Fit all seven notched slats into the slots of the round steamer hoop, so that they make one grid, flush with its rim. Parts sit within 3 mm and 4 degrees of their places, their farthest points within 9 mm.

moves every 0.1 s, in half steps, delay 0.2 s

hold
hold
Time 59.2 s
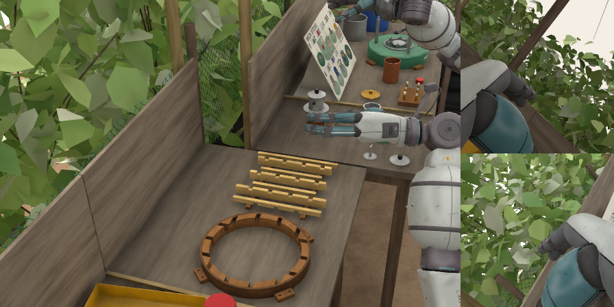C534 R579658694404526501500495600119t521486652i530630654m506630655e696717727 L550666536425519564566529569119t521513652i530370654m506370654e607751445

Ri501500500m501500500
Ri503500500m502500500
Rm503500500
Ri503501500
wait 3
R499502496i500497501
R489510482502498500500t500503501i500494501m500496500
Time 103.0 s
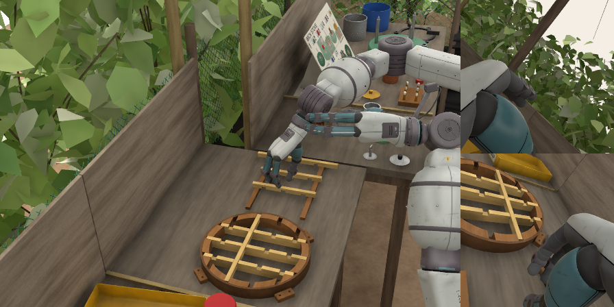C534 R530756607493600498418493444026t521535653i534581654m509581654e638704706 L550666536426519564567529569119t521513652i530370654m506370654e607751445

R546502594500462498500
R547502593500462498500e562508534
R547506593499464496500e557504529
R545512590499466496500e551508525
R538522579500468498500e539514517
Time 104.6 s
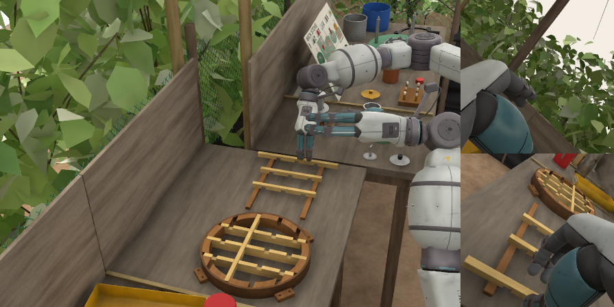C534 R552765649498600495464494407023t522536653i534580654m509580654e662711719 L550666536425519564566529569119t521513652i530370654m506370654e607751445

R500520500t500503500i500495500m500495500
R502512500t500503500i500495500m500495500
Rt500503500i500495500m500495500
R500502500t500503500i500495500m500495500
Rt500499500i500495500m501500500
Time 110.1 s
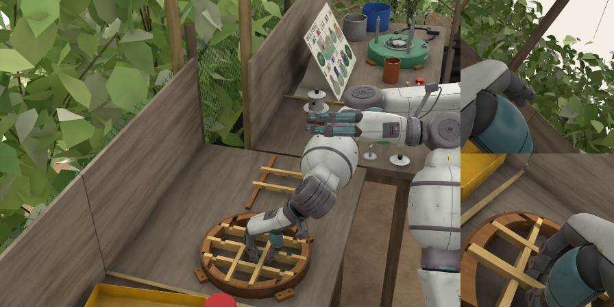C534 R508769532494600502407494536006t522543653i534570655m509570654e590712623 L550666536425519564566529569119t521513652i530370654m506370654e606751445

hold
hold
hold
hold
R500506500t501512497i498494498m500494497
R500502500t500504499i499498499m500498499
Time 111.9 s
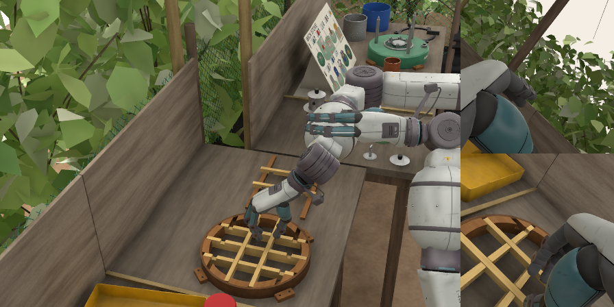C534 R513756547493600501400493501027t521534653i534581655m509581655e597704653 L550666536426519564567529569119t521513652i530370654m506370654e607751445

R524498572498462499500e547504593
R524500572498462499500e550502589
R526502572499462496500e550504580
R523500570500462498500e551502574
R523502570498462499500e552504570
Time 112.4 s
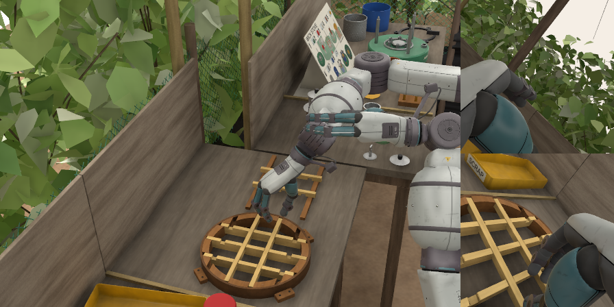C534 R521756566494600499406494466027t521534653i534582655m509581655e609704677 L550666536426519564567529569119t521513652i530370654m506370654e607751445

R523502570498462499500e553506565
R524500572500462498500e549504556
R524502572500462498500e547506550
R524504572499462496500e546510546
R523506570497462497500e540514538
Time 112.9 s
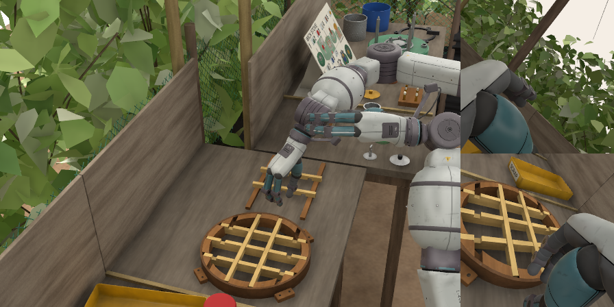C534 R527755585494600497424494435027t521534653i534582655m509581655e623706693 L550666536426519564567529569119t521513652i530370654m506370654e607751445

R523510569498462499500
R523516569500464498500
R521522559500466498500
R516530548500470498500
R509530529500478498500
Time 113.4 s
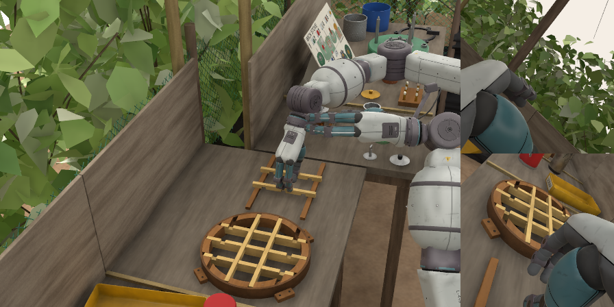C534 R534758604496600495451494413027t521534653i534582655m509581655e633711702 L550666536426519564567529569119t521513652i530370654m506370654e607751445

R503526514501484498500
R501516504
hold
R500498500500500500500
Re500492502
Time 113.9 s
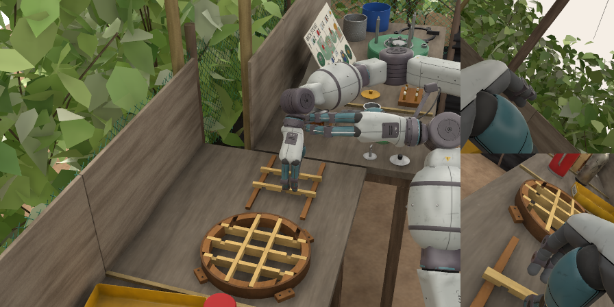C534 R536764609498600495465495406027t521534653i534582655m509581655e634715702 L550666536425519564566529569119t521513652i530370654m506370654e606751445

hold
R500500500
R500504500t500502500i500498500m500498500
R500512500t500505500i500494500m500495500
R502520500m500495500
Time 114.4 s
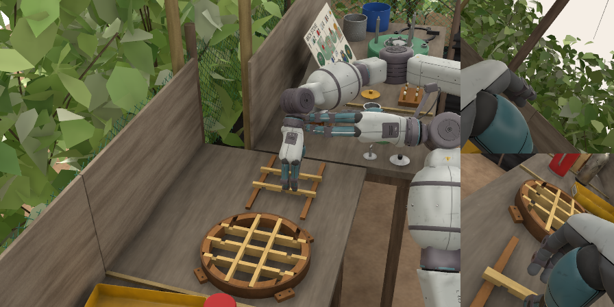C534 R536764609498600495465494406027t521534653i534582655m509581655e634714702 L550666536425519564566529569119t521513652i530370654m506370654e606751445

R502526500t500504500i500494500m500495500
R500526500t500503501i500494500m500495500
R498520500t500503501i500494500m500495500
R500514500t500504500i500494500m500494500
Rt500506500i500494500m500494500
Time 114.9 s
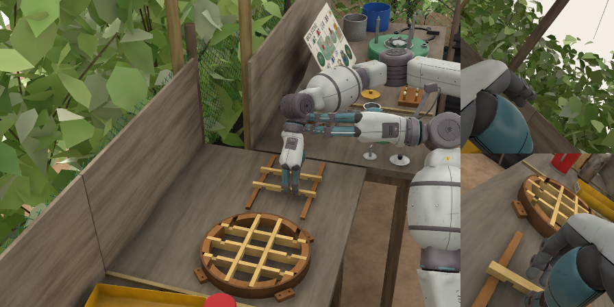C534 R536770609498600495465494406013t522540653i534573655m509574655e634717702 L550666536425519564566529569119t521513652i530370654m506370654e606751445

Rt500502499i500499499m500497499
Rt500506498i499497498
Rt501511496i498495497m499497497
Rt501515496i498493498m499495497
R500498500t501513496
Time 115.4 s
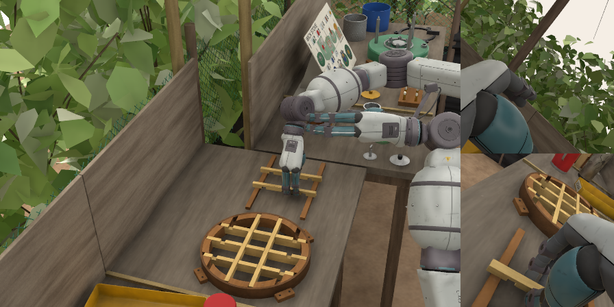C534 R536771609498600495465495406008t521541654i534570655m509570655e634717702 L550666536425519564566529569119t521513652i530370654m506370654e606751445

R500486500
R498472499500504500500
R492462492500512500500e499474502
R486460483500522500500
R474464467500528500500
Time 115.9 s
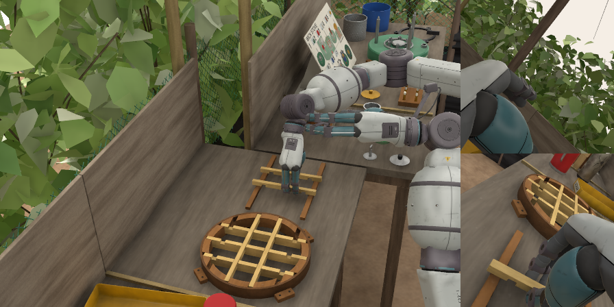C534 R536767609498600495463494407007t521542653i534569655m509570654e634714702 L550666536425519564566529569119t521513652i530370654m506370654e606751445

R462474456500532500500
R455480449500536500500
R452488446500536502500
R454492445500536502500e458478461
R454496445499536502500e459480460
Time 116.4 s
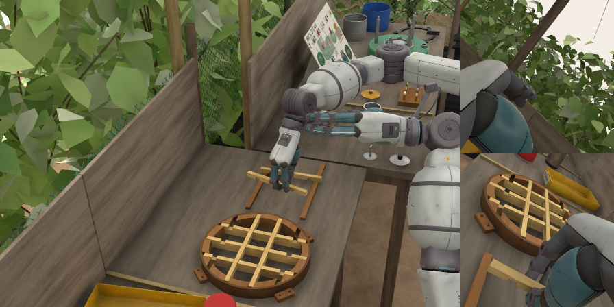C534 R526759598497600496438495422007t521542653i534569655m509570654e626709696 L550666536425519564566529569119t521513652i530370654m506370654e606751445

R454498445499536502500
R452502446500536502500
R449500444500536502500
R451500444500536502500
R452500446500536502500e453490435
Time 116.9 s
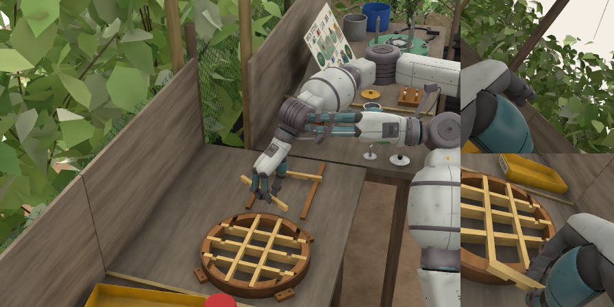C534 R513758584496600496416494447007t521542653i534569655m509570654e614705682 L550666536425519564566529569119t521513652i530370654m506370654e607751445

R454500445500536502500e454488431
R454500445502538501500
R451500444502538501500
R451502444500536502500
R452502446500536502500
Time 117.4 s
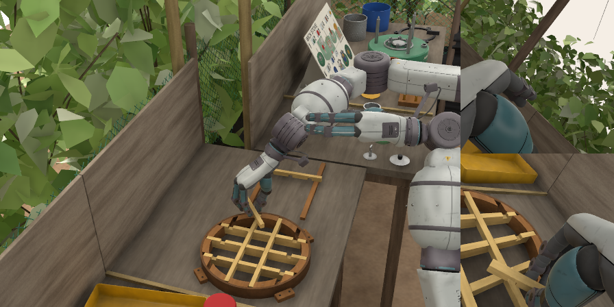C534 R500758569495600497402495478007t521542653i534569655m509570654e601704663 L550666536425519564566529569119t521513652i530370654m506370654e607751445

R452502446502536501500e462492402
R451502444502536501500e467490399
R451502444501536504500e470496394
R454506447500536502500
R460510454502532501500
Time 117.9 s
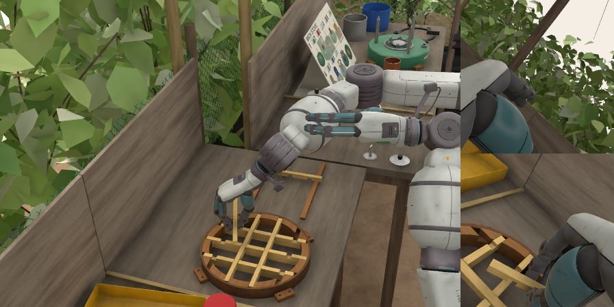C534 R487759554494600499401494512007t521542653i534569655m509570654e592703637 L550666536425519564566529569119t521513652i530370654m506370654e606751445

R466514461502526501500
R477516475502518501500
R488516486500512502500
hold
hold
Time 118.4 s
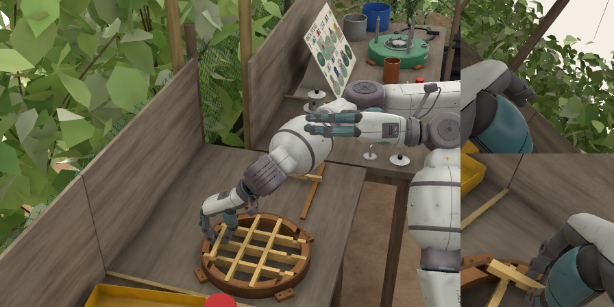C534 R478761544494600501407494535007t521542653i534569655m509570654e589705616 L550666536425519564566529569119t521513652i530370654m506370654e606751445

hold
R500502500
hold
hold
R500506500500502500500
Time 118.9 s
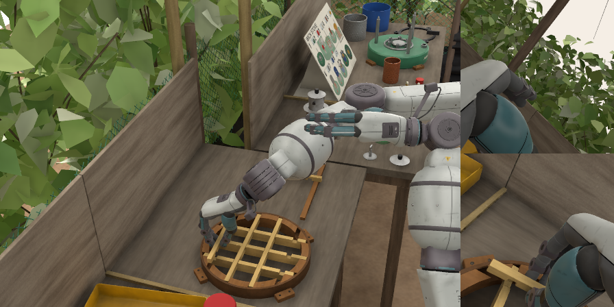C534 R478762544493600501407493536007t521542653i534569655m509570654e589705615 L550666536425519564566529569119t521513652i530370654m506370654e606751445

R500512500498504500500
R500514500
R498512500
R500512500
R500514500
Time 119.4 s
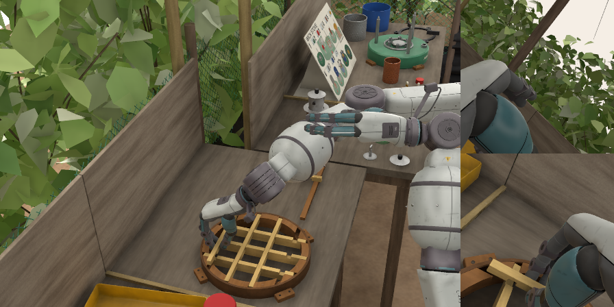C534 R478765544493600500408493538007t521542653i534569655m509570654e589707615 L550666536425519564566529569119t521513652i530370654m506370654e606751445

R500512500
hold
hold
hold
Rt501506499i499497499m500497499
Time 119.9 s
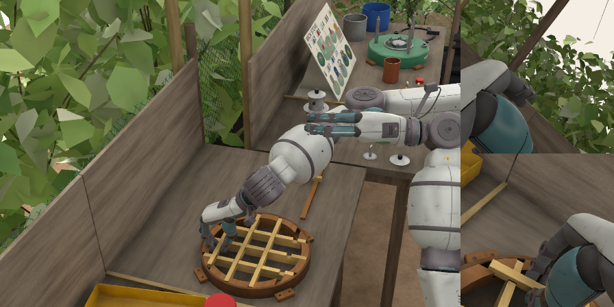C534 R478767544493600500408493538007t521542653i533569655m509570654e589708615 L550666536425519564566529569119t521513652i530370654m506370654e606751445

R500498500t500499500i500499500m500499500
Ri500501500m500501500
R500494500e500490500
R500480500t500500499i500502500m500501500e498482499
R502466501499500496500t500499500i500503500m500502500
R516472508497498486500t500496500i500505500m500505500
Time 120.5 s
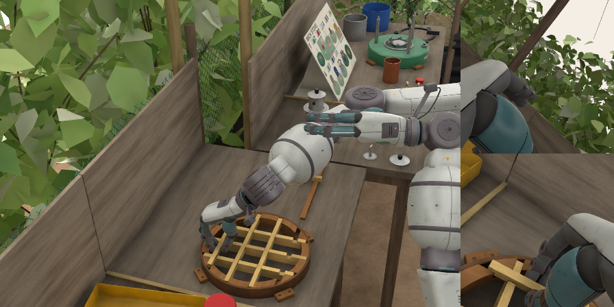C534 R478765544493600500408493538010t521540653i533570655m509571654e589706615 L550666536425519564566529569119t521513652i530370654m506370654e607751445

R529482516495496479500t500492500i500511500m500509500
R529494518495496479500t501494500m500508500
R523502511496498483500t501498500
R514512505498498490500
R504516501m500501500
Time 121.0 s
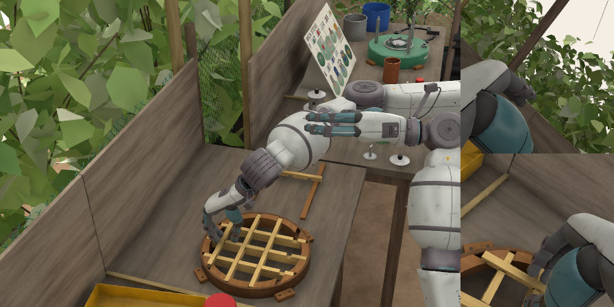C534 R485761547508600496407509536027t521533653i533581655m509581654e589704619 L550666536426519564567529569119t521513652i530370654m506370654e607751445

R500518500
R500520500
R500520500
R500518500
hold
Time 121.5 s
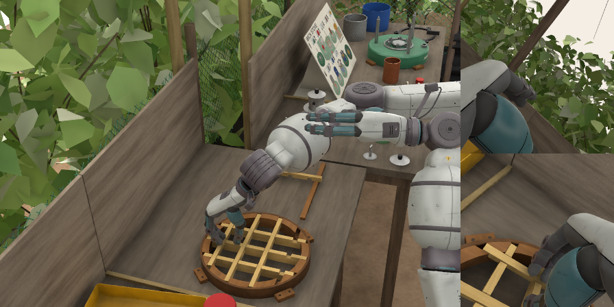C534 R485764547509600496407510535027t521534653i533581654m509582654e589706620 L550666536425519564566529569119t521513652i530370654m506370654e607751445

hold
R500506500i501502500
R502498500
R503486503500496498500e497484505
R506472509500490500500
R519466526498482500500
R534472545499474502500i500499500
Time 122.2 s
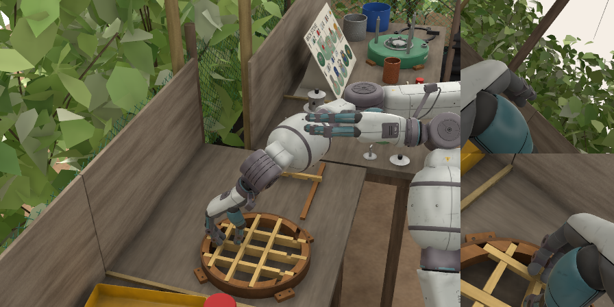C534 R485762547509599496406510533027t521534653i534583654m509582654e589704622 L550666536426519564567529569119t521513652i530370654m506370654e606751445

R542480564499468502500
R546486571497464503500e529500619
R549492573497462503500e537504619
R552496572497462503500e542506613
R553500574498462500500
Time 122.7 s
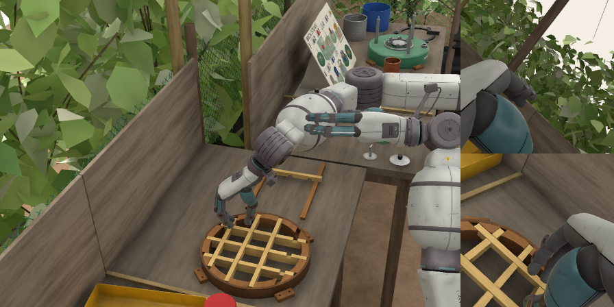C534 R495756562507600498400507506027t521534653i534582654m509582654e596704651 L550666536426519564567529569119t521513652i530370654m506370654e607751445

R551500574498462500500
R550500572497464503500
R551502574497464503500e560510593
R551500574496462501500
R551498574498462500500
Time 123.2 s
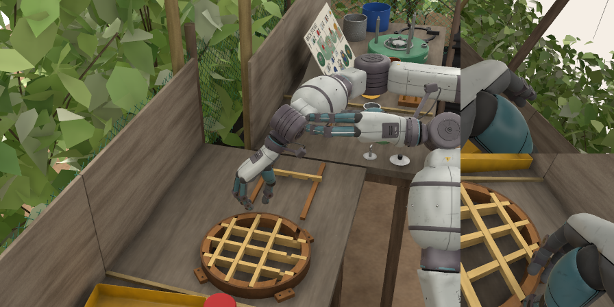C534 R509756581504600498404503472027t521534653i534582654m509582654e610707678 L550666536426519564567529569119t521513652i530370654m506370654e607751445

R551500572499462502500
R551502572497462503500
R549502575496462501500e562508561
R551502574498464500500e561506555
R551500574499464502500e559510549
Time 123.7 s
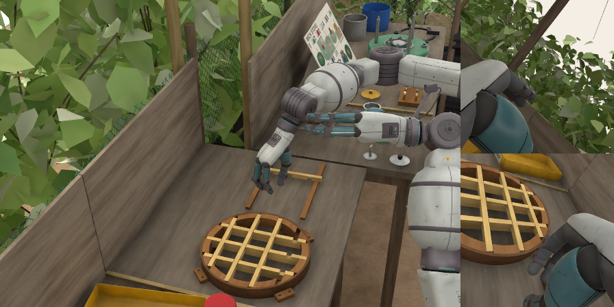C534 R523756600501600498420499440027t521534653i534582654m509582654e627710697 L550666536426519564567529569119t521513652i530370654m506370654e607751445

R551504574499462502500e558512545
R549510575496462501500e555512540
R546514571496464501500
R542522562499466502500
R535528551499470502500
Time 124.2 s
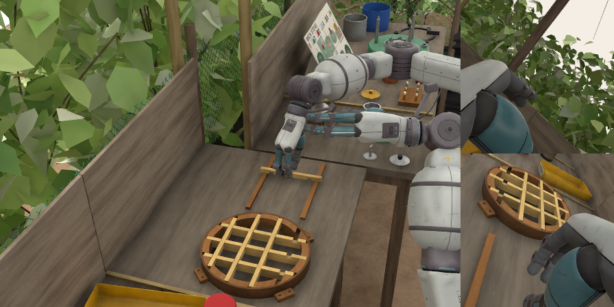C534 R537757620498600496445496416027t521534653i534582654m509582654e643713709 L550666536426519564567529569119t521513652i530370654m506370654e606751445

R522530532500478500500
R510528516500486498500
R501518506500492498500
hold
R500500500
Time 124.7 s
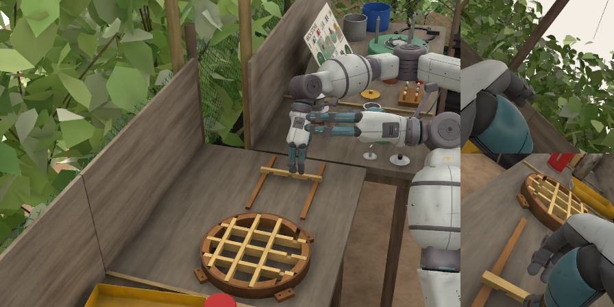C534 R543764629498600495464494407027t521534653i534582654m509582654e648717711 L550666536425519564566529569119t521513652i530370654m506370654e606751445

hold
R502502500t500502500i499499500m500499500
R502512500t500505500i499496500m500495500
R500522500i500496500
R500528500t500504500i500496500m500495500
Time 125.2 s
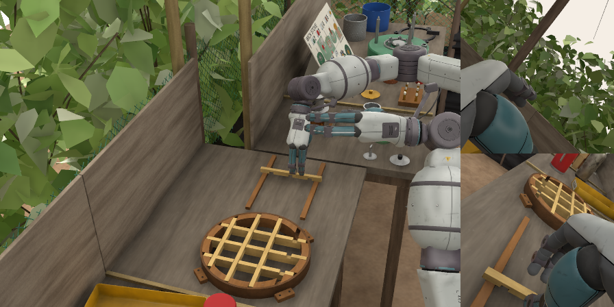C534 R544765629498600495465494407024t522536653i533580654m509580654e648717711 L550666536425519564566529569119t521513652i530370654m506370654e606751445

R500528500t500504500i500496500m500495500e502504500
R500522500t500504500i500496500m500495500
R500512500t500504500i500496500m500495500
Rt500504500i500495500m500495500
Rt500499500i500495500m500500499
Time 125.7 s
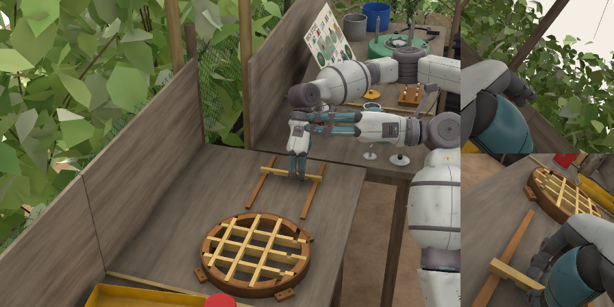C534 R544771629498600495465494407011t522542653i534574654m509573655e648719711 L550666536425519564566529569119t521513652i530370654m506370654e607751445

Ri500495500m500501500
R500502500t500505499i500499500m500497499
Rt501511498i499499499m500495499
R500498500t501515496i499497498m500493498
R500488500i499495498
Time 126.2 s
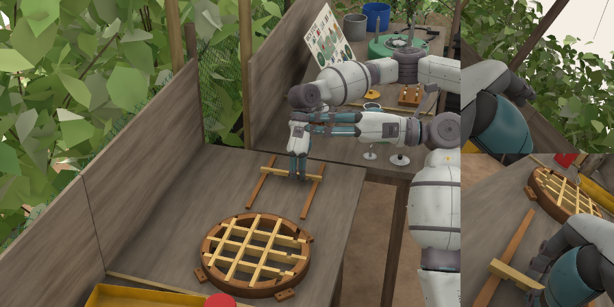C534 R544771629498600495465494407008t522542654i534571655m509571655e648719711 L550666536425519564566529569119t521513652i530370654m506370654e607751445

R499474496500504500500i499493498m499493497
R498460484500512500500m499492497
R495454470500522500500
R490462449500530500500
R486474427500534500500e474478488
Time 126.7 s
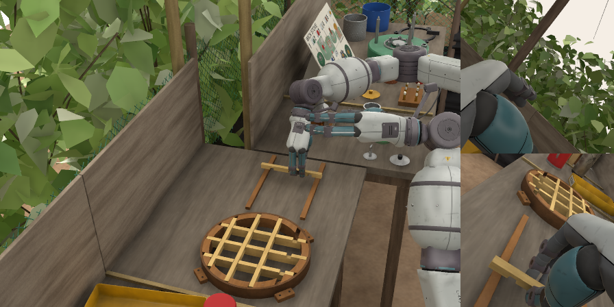C534 R543763626498600495457494410007t522543653i534571655m509571655e648716711 L550666536425519564566529569119t521513652i530370654m506370654e607751445

R484482417500534502500e467476483
R484488415500536502500
R485496415500536500500
R485498415500536502500
R484500415500536502500
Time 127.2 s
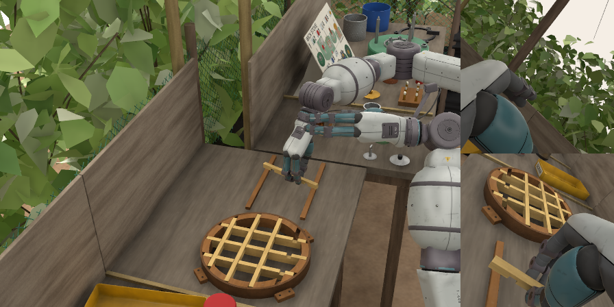C534 R539759605497600496430495429007t522543653i534571655m509571655e638712706 L550666536425519564566529569119t521513652i530370654m506370654e606751445

R483500414499536502500e443502450
R483502414500536502500e439500445
R485500415500536502500e438502439
R484500415500536502500e436506431
R484500415500536500500e434504422
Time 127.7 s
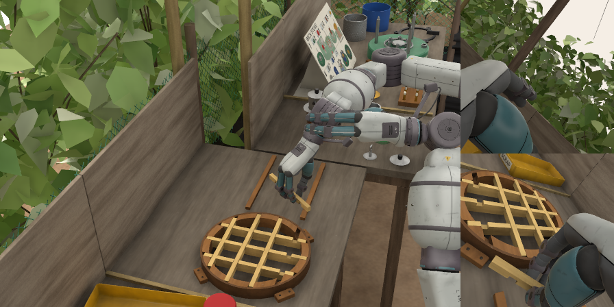C534 R534759582495600497410494457007t522543653i534571655m509570655e623712692 L550666536425519564566529569119t521513652i530370654m506370654e606751445

R483502414500536500500
R483502414500536502500
R484502415502536501500e439504404
R484502415502536501500e442498397
R485502413502536501500e447502393
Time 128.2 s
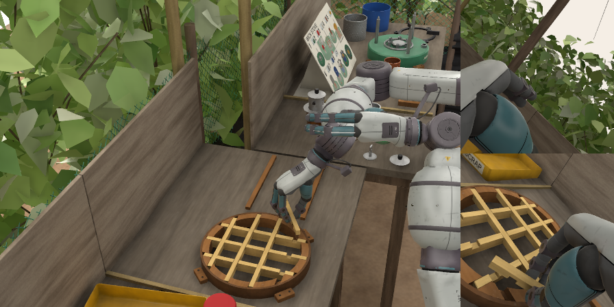C534 R529759559494600498401494489007t522543653i534571655m509570655e606714669 L550666536425519564566529569119t521513652i530370654m506370654e606751445

R485504413502536500500e452502388
R484504415502534500500e458500385
R484504417502534501500e464498385
R486508427500532502500e474506395
R490512441500526500500e483506412
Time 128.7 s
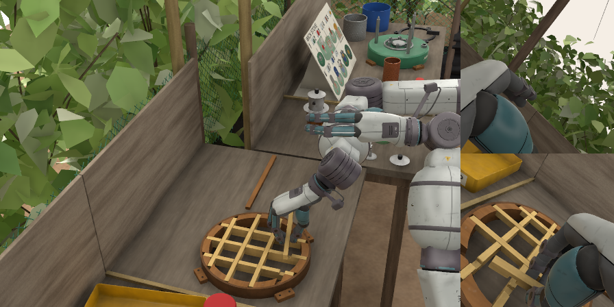C534 R525759536494600500403494522007t522543653i534571655m509570655e593714639 L550666536425519564566529569119t521513652i530370654m506370654e606751445

R492516461500518500500
R495516479502510501500
R498510492502506501500
R501504498500502500500
hold
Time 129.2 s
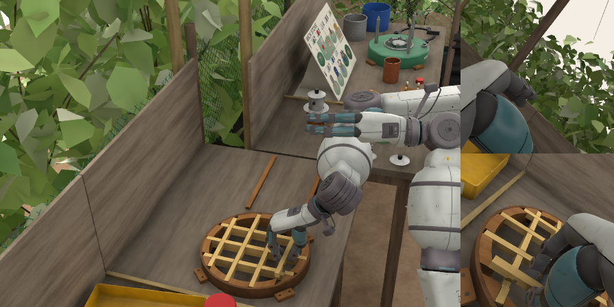C534 R523763527494600502407494537007t522543653i534571655m509570655e591716624 L550666536425519564566529569119t521513652i530370654m506370654e607751445

hold
R500504500502496500500
R500506500506494499500
R500506500506494499500
R500504498504496499500
